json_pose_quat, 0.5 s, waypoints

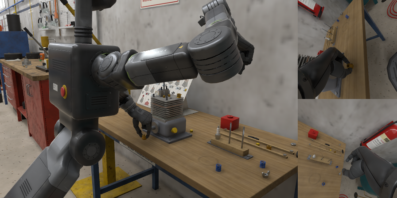R 412 -376 1113, 0 0 -100, 97 -26 0, 15, tips 15 26 124, 15 68 125, 6 43 74, -10 41 66, -21 40 59. L 259 -40 802, 22 14 -97, -52 85 0, 4, tips 15 -33 124, 16 -59 126, 7 -45 63, -10 -42 57, -22 -41 51. Base. Camera -352 -892 1233, 58 78 -24, 80 -60 -1
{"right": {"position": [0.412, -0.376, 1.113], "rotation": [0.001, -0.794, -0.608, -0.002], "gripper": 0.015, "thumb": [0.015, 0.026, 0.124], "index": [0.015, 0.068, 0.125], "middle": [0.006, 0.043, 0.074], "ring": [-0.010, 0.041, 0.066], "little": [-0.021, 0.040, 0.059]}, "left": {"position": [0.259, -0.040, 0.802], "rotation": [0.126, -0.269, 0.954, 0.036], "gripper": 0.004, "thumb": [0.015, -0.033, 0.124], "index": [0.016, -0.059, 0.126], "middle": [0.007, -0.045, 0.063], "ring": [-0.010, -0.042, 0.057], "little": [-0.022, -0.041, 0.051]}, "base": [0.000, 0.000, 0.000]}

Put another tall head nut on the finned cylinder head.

{"right": {"rotation": [0.000, -0.794, -0.607, -0.001], "index": [0.015, 0.067, 0.125]}, "left": {"position": [0.296, -0.017, 0.902], "gripper": 0.000, "thumb": [0.017, -0.050, 0.118], "index": [0.019, -0.042, 0.119], "middle": [0.006, -0.045, 0.062], "ring": [-0.009, -0.041, 0.057], "little": [-0.021, -0.040, 0.052]}, "base": [0.000, -0.001, 0.000]}
